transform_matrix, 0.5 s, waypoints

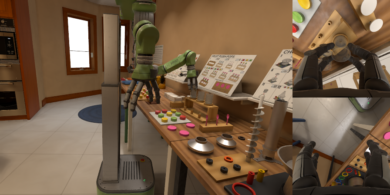R 67 -603 238, 0 0 -100, 71 70 0, 126, tips 18 -74 147, 18 74 147, -18 74 147, -18 -74 147. L 503 7 185, 21 -7 -98, 51 86 5, 31, tips 19 23 147, 18 -24 146, -18 -24 146, -18 23 146. Base. Camera 18 -1222 415, 9 97 -24, 100 -8 5
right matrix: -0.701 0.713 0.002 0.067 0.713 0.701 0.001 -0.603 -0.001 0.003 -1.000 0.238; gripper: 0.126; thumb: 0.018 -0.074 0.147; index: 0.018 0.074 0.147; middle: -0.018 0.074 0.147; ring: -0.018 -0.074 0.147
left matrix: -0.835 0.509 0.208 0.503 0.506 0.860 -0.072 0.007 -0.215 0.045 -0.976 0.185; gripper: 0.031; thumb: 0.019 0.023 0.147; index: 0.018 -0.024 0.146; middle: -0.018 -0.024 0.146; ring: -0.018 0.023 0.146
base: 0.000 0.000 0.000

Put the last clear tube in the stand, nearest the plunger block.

right matrix: -0.706 0.708 0.002 0.067 0.708 0.706 0.000 -0.603 -0.002 0.002 -1.000 0.238
left matrix: -0.848 0.511 0.142 0.508 0.511 0.859 -0.042 0.004 -0.143 0.036 -0.989 0.183; gripper: 0.016; thumb: 0.018 0.014 0.144; index: 0.018 -0.013 0.143; middle: -0.018 -0.012 0.143; ring: -0.018 0.013 0.144
